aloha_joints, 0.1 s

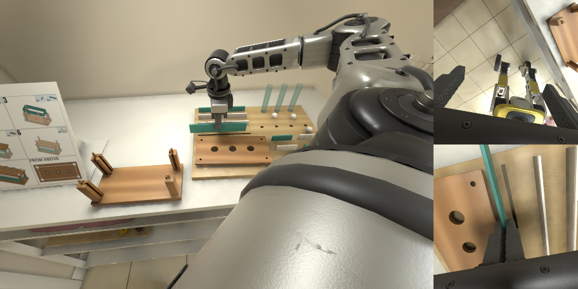R joints 93 79 -108 104 -93 75 -18, 386 -408 933, 0 0 -100, 70 -72 0, 4. L joints 144 40 -112 101 132 -98 56, 365 171 1255, 0 0 -100, 0 -100 0, 110. Torso joints 465. Base. Head -49 48. Camera 91 -60 1336, 44 -50 -74, -76 -65 0
[2.520, 0.696, -1.952, 1.769, 2.306, -1.709, 0.985, 1.00, 1.622, 1.375, -1.884, 1.817, -1.627, 1.312, -0.321, 0.03, 0.465, 0.000, 0.000, 0.000, -0.858, 0.840]

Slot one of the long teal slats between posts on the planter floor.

[2.523, 0.696, -1.956, 1.770, 2.308, -1.707, 0.984, 1.00, 1.669, 1.270, -1.882, 1.861, -1.604, 1.356, -0.179, 0.00, 0.465, 0.000, 0.000, 0.000, -0.859, 0.840]
